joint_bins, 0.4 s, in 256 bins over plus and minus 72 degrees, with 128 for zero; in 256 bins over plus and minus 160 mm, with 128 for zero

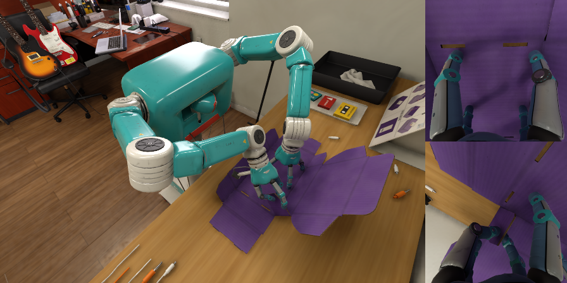R joints 105 43 -94 107 63 -78 19, 547 -120 68, 59 -14 -79, 28 96 4, 0, tips 0 1 116, 72 0 123, 0 12 121, -47 0 123. L joints 119 24 -119 79 -50 57 104, 500 39 12, 0 0 -100, 70 72 0, 126, tips 0 73 123, 73 0 123, 0 -73 123, -73 0 123. Torso joints 313. Base. Camera 642 -446 672, -50 47 -73, 73 68 -6

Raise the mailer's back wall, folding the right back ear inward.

123 130 135 125 143 128 133 0 128 128 128 128 128 128 128 128 128 128 128 128 128 128 128 128 128 128 128 237 128 129 127 128 128 127 128 128 128 128 128 127 128 128 128 128
